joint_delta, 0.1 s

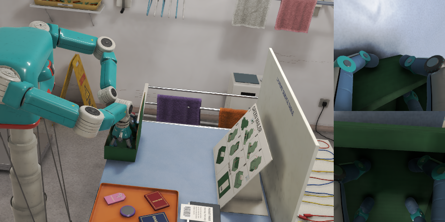R joints 69 23 -81 79 73 -76 -61, 450 -60 15, 0 0 -100, -67 75 0, 67, tips 0 -40 123, 40 0 122, 0 41 122, -40 0 123. L joints 74 29 -95 98 -142 69 143, 491 74 34, 55 -1 -84, 63 66 40, 47, tips 0 27 123, 27 0 123, 0 -33 123, -26 0 123. Torso joints 559. Base. Camera 481 -1591 1087, 9 87 -49, 99 -5 9

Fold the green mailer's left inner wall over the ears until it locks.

R493492491488491506499498t500501500i498500502m500498502r500500501 L500502499496501493493495t500497500i497500500m500501500r504500500 B500500500
